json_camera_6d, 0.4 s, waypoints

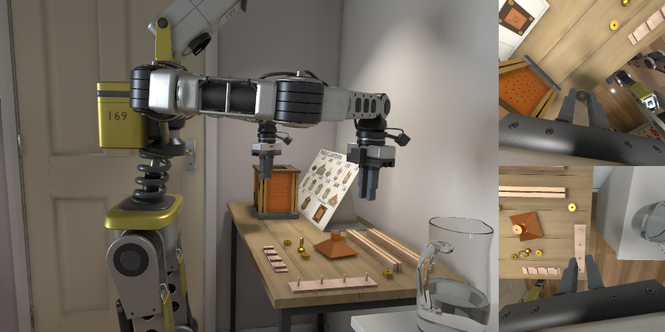R 284 68 851, -2 99 15, 42 14 -90, 16. L 61 34 1277, -2 99 14, -71 9 -70, 21. Base. Camera 1199, 2 -99 -14
{"right": {"position": [0.284, 0.068, 0.851], "rotation": [0.909, -0.042, 0.415, 0.416, 0.142, -0.898], "gripper": 0.016}, "left": {"position": [0.061, 0.034, 1.277], "rotation": [0.708, 0.112, -0.698, -0.706, 0.086, -0.703], "gripper": 0.021}, "base": [0.000, 0.000, 0.000]}

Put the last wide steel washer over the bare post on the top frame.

{"right": {"position": [0.284, 0.068, 0.851], "rotation": [0.909, -0.043, 0.414, 0.416, 0.142, -0.898], "gripper": 0.016}, "left": {"position": [0.057, -0.015, 1.359], "rotation": [0.503, 0.136, -0.854, -0.864, 0.058, -0.500], "gripper": 0.015}, "base": [0.000, 0.000, 0.000]}
